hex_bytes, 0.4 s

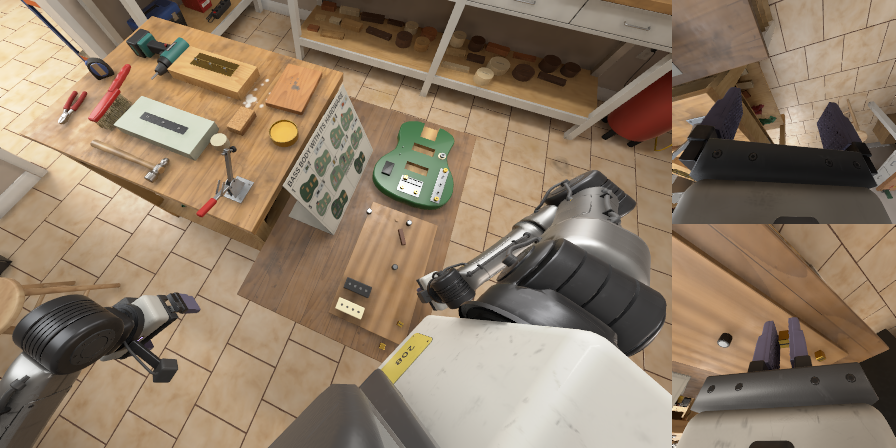R 282 736 40, 0 100 0, 43 0 -90, 15. L -338 492 -32, 0 100 0, -75 0 -66, 94. Base. Camera 807, 0 94 34, 100 0 0

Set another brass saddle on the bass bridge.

A103E46E77FB805A22FFF800800800800800800000800800800
